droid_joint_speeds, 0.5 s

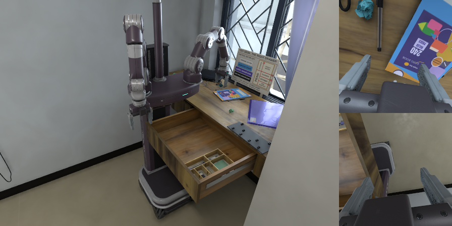R joints 24 -4 30 135 0 19 -25, 254 -275 1066, 1 0 -100, 0 -100 0, 94. L joints 110 41 26 79 0 34 -19, -90 603 967, 1 -1 -100, 100 3 1, 94. Torso joints 824. Base. Camera 1100 -587 1696, -73 42 -54, 50 87 -1

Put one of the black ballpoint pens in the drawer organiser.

[0.00, 0.00, 0.00, 0.00, 0.00, 0.00, -0.01, 0.00, 0.11, 0.26, -0.16, -0.33, 0.02, 0.24, -0.02, 0.00, 0.000, 0.000, 0.000, 0.000]
